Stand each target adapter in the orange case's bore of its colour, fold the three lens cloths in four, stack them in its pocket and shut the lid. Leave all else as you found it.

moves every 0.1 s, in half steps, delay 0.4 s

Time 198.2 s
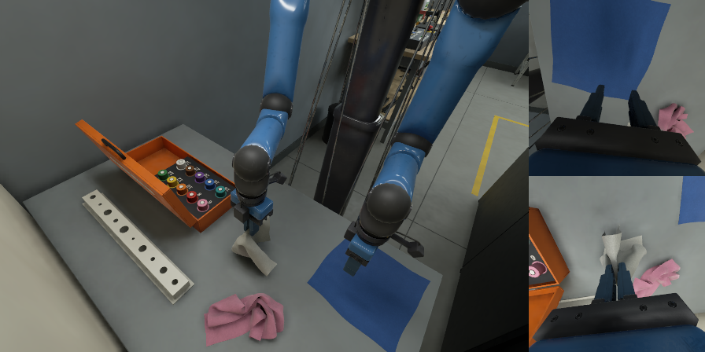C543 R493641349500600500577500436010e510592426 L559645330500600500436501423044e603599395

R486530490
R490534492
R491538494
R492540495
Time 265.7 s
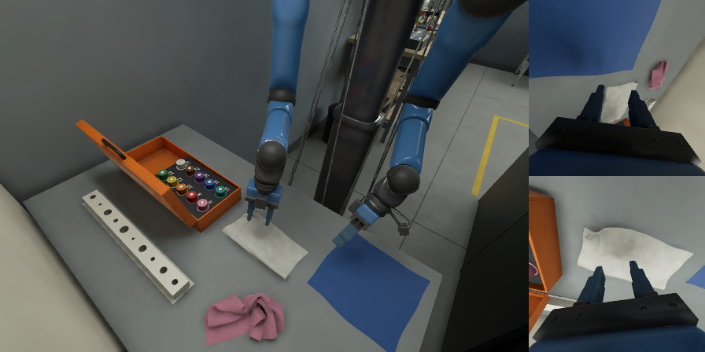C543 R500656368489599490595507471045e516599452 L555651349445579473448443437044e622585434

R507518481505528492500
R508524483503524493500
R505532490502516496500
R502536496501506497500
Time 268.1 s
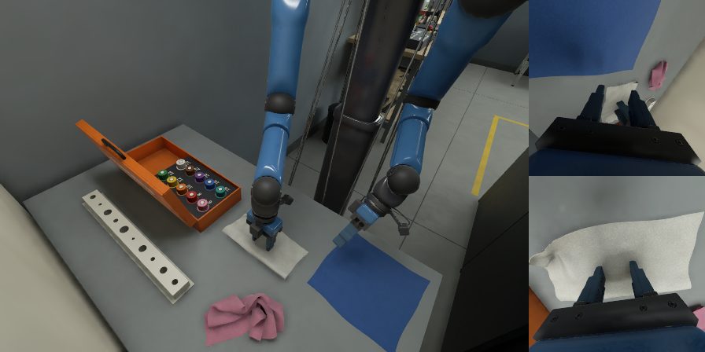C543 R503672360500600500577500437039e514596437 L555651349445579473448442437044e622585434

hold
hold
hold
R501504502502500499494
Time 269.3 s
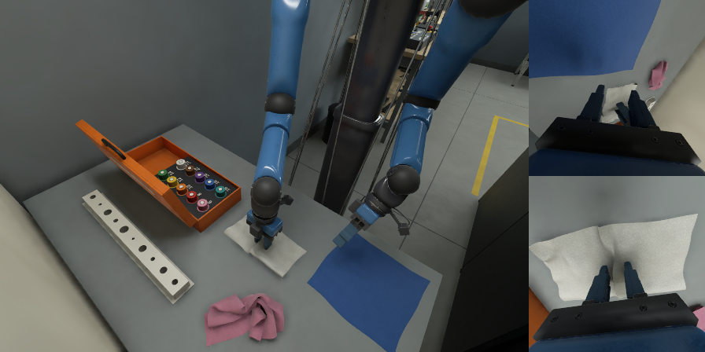C543 R504672360500600500577500437022e514596437 L556651349445579473448442437044e622585434

hold
hold
hold
R499504503502500499494
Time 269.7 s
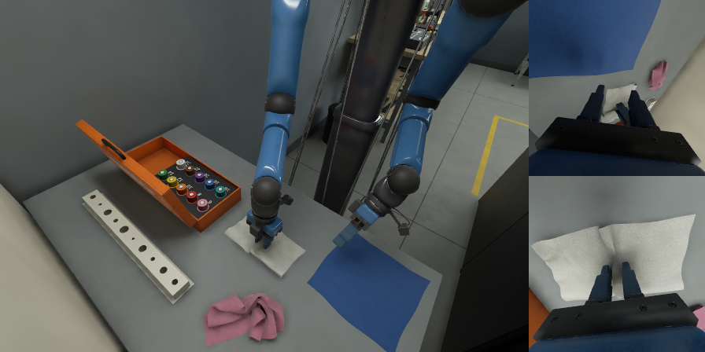C543 R504672360500600500577500437017e514596437 L556651349445579473448442437044e622585434

hold
R499506503
hold
R499506503501500502496
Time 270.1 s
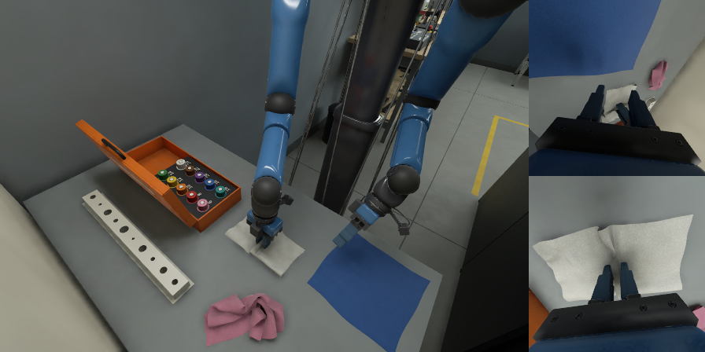C543 R504672360500600500577500437012e514596437 L556651349445579473448442437044e622585434

hold
hold
hold
R501506502500500500495
hold
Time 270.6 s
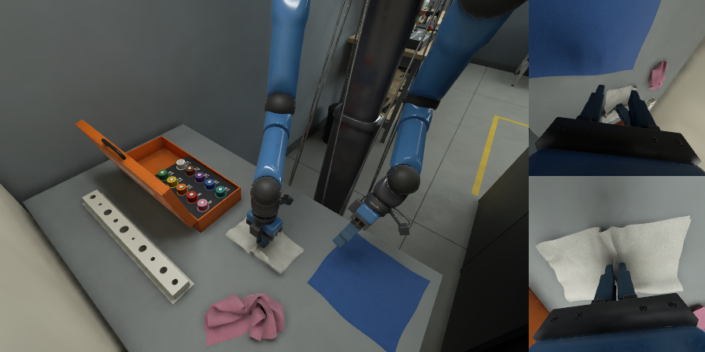C543 R504672360500600500577500437010e514596437 L556651349445579473448442437044e622585434

hold
hold
hold
hold
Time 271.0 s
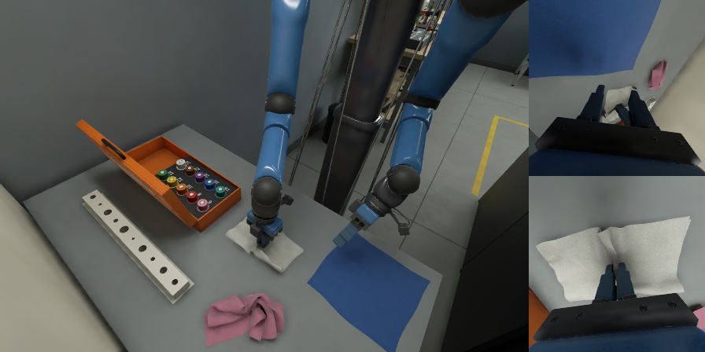C543 R504672360500600500577500437009e514596437 L556651349445579473448442437044e622585434

R499504503
hold
R499502503
R499500503
R500498500
R500494500
R500490500
R500488500
R500484500
R501482502
R501484502
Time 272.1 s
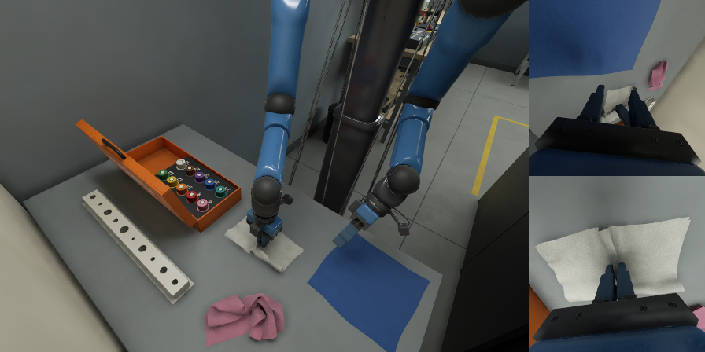C543 R503671360500600500577500437009e514596438 L555651349445579473448443437044e622585434

R500484500
R500486500
R500490500
hold
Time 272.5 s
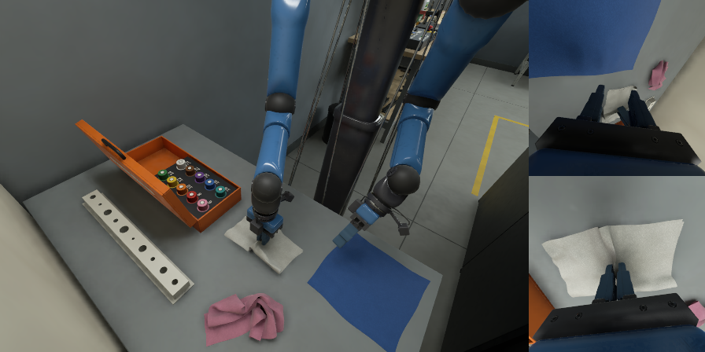C543 R504667360500600500577500437009e514596439 L555651349445579473448443437044e622585434

hold
hold
R500494500
R500490500
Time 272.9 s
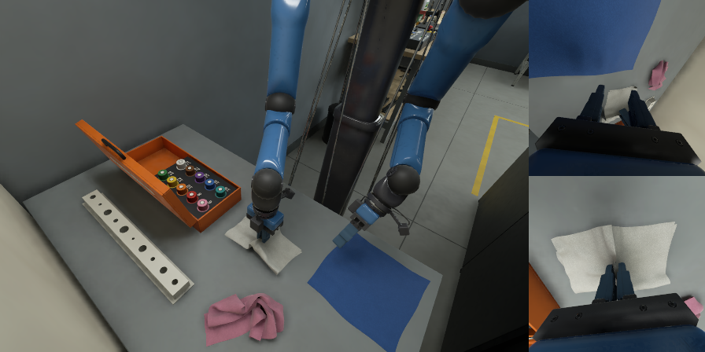C543 R504665360500600500577500437009e514596439 L555651349445579473448443437044e622585434

R500486500
R500484500
R500486500
R500488500
R500490500
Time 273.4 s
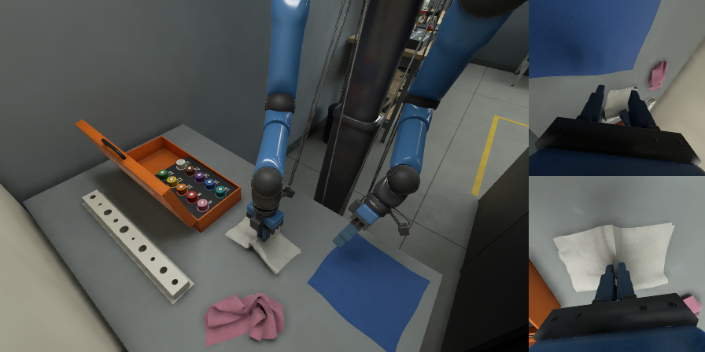C543 R504664361500600500577500437009e514596439 L555651349445579473448443437044e622585434

R500494500
hold
R500498500
hold
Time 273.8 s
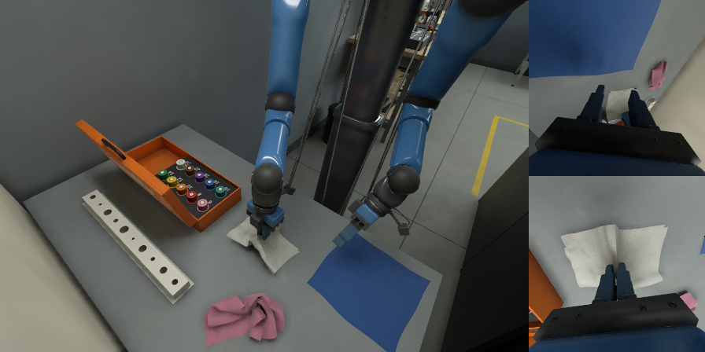C543 R504661360500600500577500437009e514597439 L555651349445579473448443437044e622585434

hold
R500494500
R500488500
R500482500
R500480500
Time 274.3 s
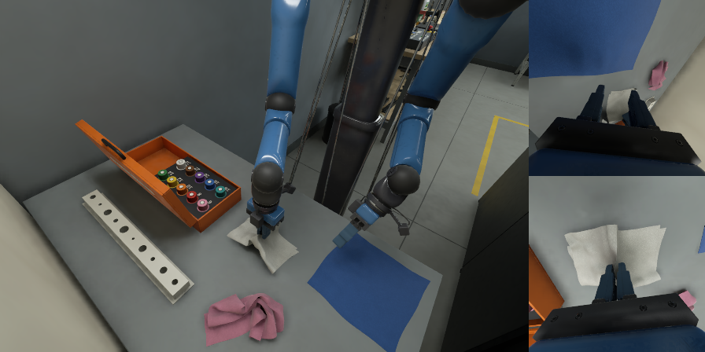C543 R504660360500600500577500437009e514597439 L555651349445579473448443437044e622585434

R500482500
R500484500
R500488500
R500492500
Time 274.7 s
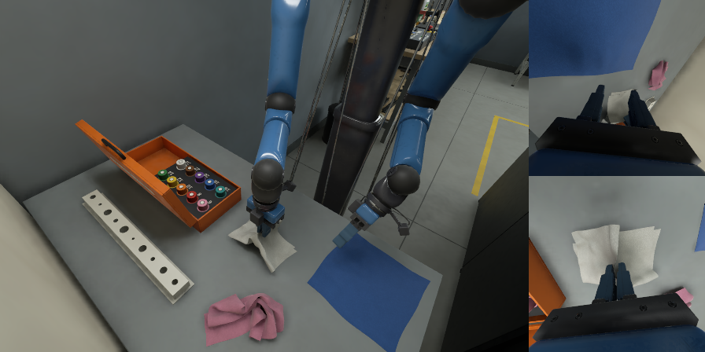C543 R504657360500600500577500437009e514597439 L555651349445579473448443437044e622585434

hold
hold
hold
hold
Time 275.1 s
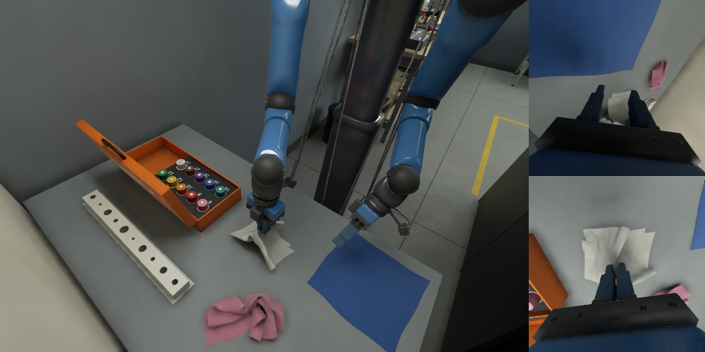C543 R504654360500600500577500437009e514597439 L555651349445579473448443437044e622585434

R500504500
R500508500
R500516500
R500522500
R500528500
R499532498
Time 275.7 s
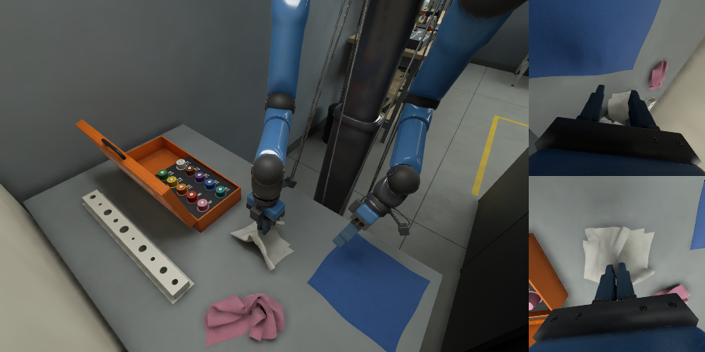C543 R504655360500600500577500437009e514597439 L555651349445579473448443437044e622585434

R498534501499502498500
R498534501
R500532500
R499526498
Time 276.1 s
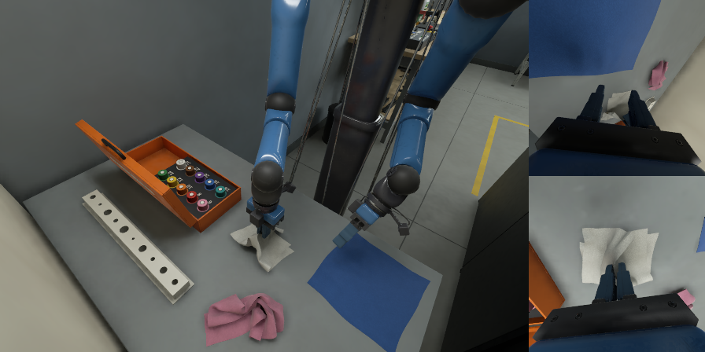C543 R503662360500600501577500436009e514596439 L555651349445579473448443437044e622585434

R499516498
R500510500500500500540
R500504500500500500540
R500500500500500500540
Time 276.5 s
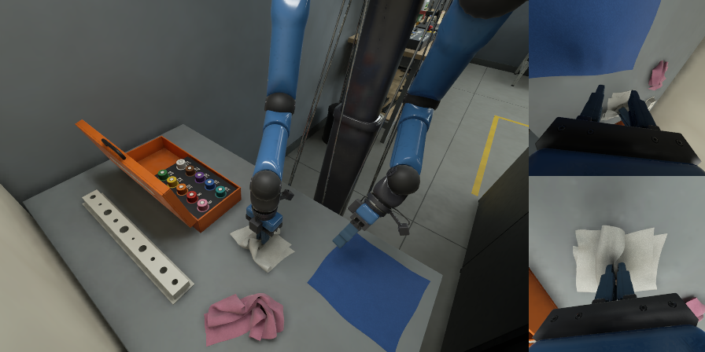C543 R503669360501600500577500436009e514596438 L555651349445579473448443437044e622585434

R500500500498500501540
R500500500498500501537
hold
hold
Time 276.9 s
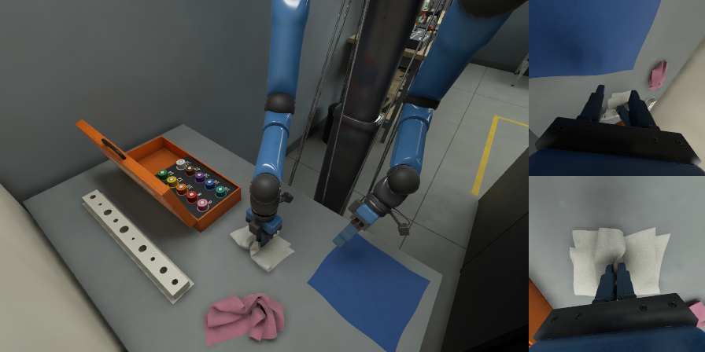C543 R503669360500600500577500436027e514596438 L555651349445579473448443437044e622585434

hold
hold
hold
hold
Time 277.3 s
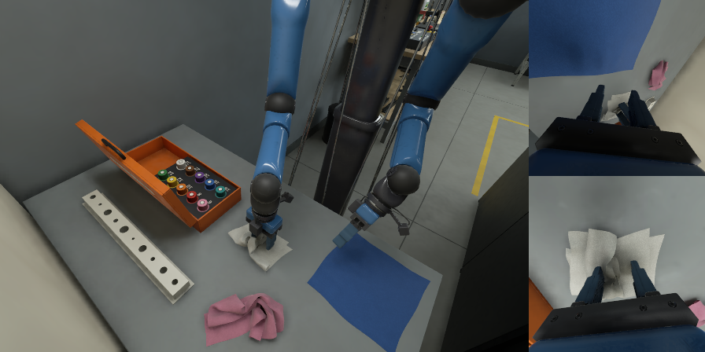C543 R503669360500600499577500436049e514596438 L555651349445579473448443437044e622585434

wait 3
R500492500502498499500
R498484501502496499500 L499500498501500497500
R497470502500492500500 L494500494503498493500
R496458505500488500500 L490500492506498491500
R495456503501484502500 L490500492505498490500
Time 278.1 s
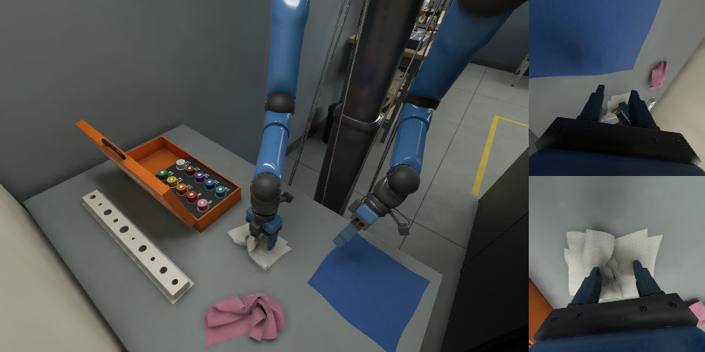C543 R503669360500600500577500436057e514596438 L555651349445579473448443437044e622585434

R493460504501480502497 L489500490505498490500
R489474505500474500500 L488500489507498489500
R487488506500468500500 L488500489507498489497
R487494506500466500500 L487500491506498487500
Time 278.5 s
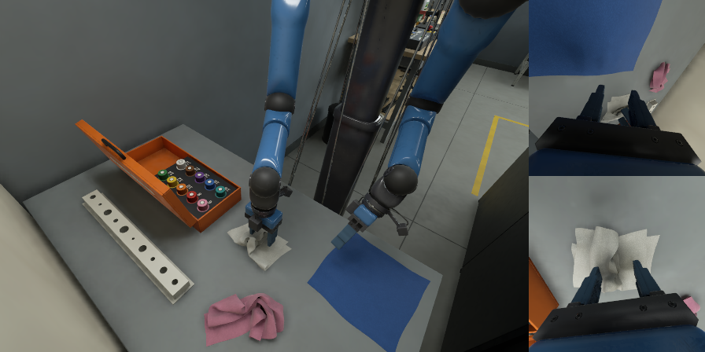C543 R502662361500600500581500442057e514597439 L554651348450583475446447435044e624587429

R485496507500466500492 L487500491506498487500
R485498507500468500500 L487498491507498489500
R485498507500468500500 L487498491507498489496
R485496507501466502500 L489500490507498489500
